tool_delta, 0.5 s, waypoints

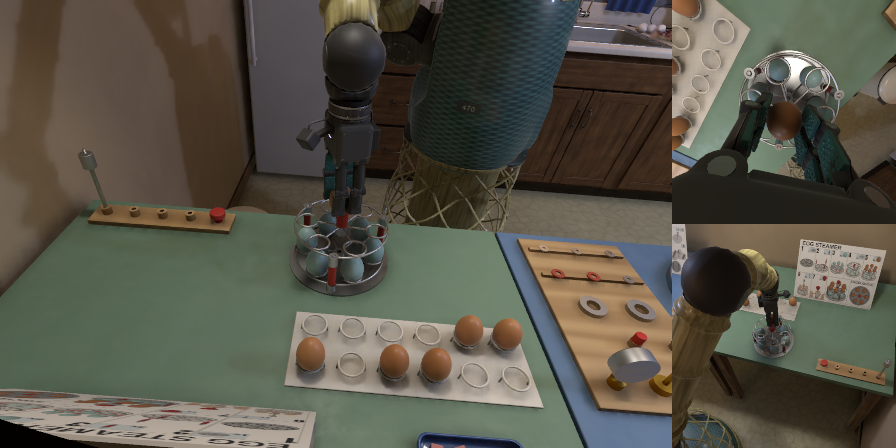R 34 380 554, 0 100 -1, -28 1 96, 41. Base. Camera 541, 4 62 78, 100 -6 0

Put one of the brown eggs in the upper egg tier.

R496577481499500506498 B500500500
